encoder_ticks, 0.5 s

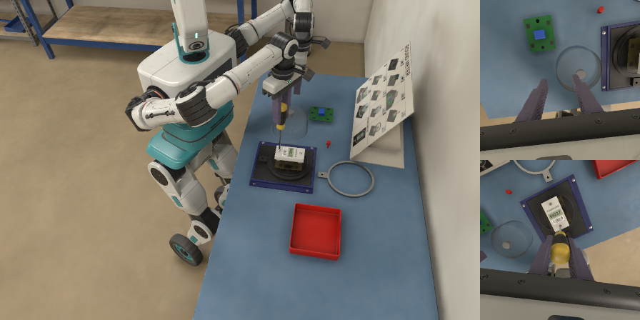R joints 122 7 -90 83 -59 97 -93, 394 28 241, 0 0 -100, -15 -99 0, 29. L joints 127 67 -99 127 -64 101 -94, 321 271 178, 0 0 -100, 41 -91 0, 50. Torso joints 324. Base. Camera 852 -764 1057, -42 52 -75, 81 59 -5
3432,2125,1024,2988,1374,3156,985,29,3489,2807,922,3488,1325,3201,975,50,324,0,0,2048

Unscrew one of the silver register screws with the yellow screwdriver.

3525,2119,904,2986,1476,3077,1665,0,3489,2807,922,3488,1325,3201,975,50,324,0,0,2048
